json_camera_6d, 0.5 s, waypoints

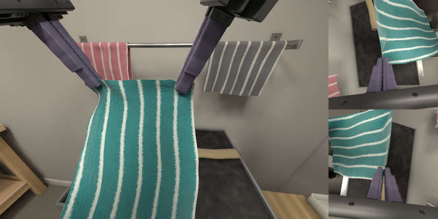R 38 -51 224, -31 67 68, 11 -68 72, 7. L -156 -64 245, 37 71 61, -11 68 -73, 2. Base. Head 15 28. Camera 1400, 0 -88 -47
{"right": {"position": [0.038, -0.051, 0.224], "rotation": [-0.945, -0.298, -0.137, 0.111, -0.683, 0.722], "gripper": 0.007}, "left": {"position": [-0.156, -0.064, 0.245], "rotation": [0.924, -0.201, -0.326, -0.108, 0.679, -0.726], "gripper": 0.002}, "base": [0.000, 0.000, 0.000], "head": [0.263, 0.488]}

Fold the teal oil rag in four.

{"right": {"position": [0.032, -0.044, 0.196], "rotation": [-0.941, -0.320, -0.114, 0.114, -0.615, 0.780], "gripper": 0.006}, "left": {"position": [-0.163, -0.058, 0.215], "rotation": [0.929, -0.218, -0.300, -0.112, 0.607, -0.787], "gripper": 0.003}, "base": [0.000, 0.000, 0.000], "head": [0.262, 0.488]}
